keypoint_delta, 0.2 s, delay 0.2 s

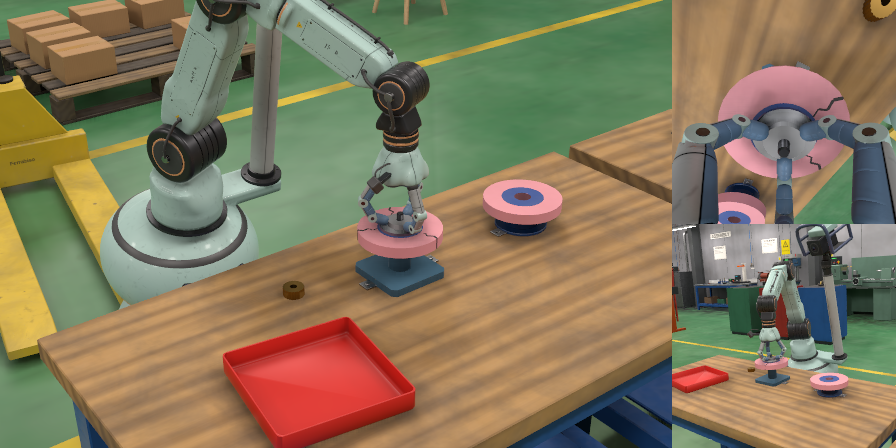R 93 836 1526, 0 100 0, -49 0 87, 38, tips 0 -27 132, 23 13 132, -23 14 132. Base. Camera 1786, -1 48 88, 100 2 0

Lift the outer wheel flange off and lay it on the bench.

R501457491492500514507500488t500510495i488494494m512493494 B500500500
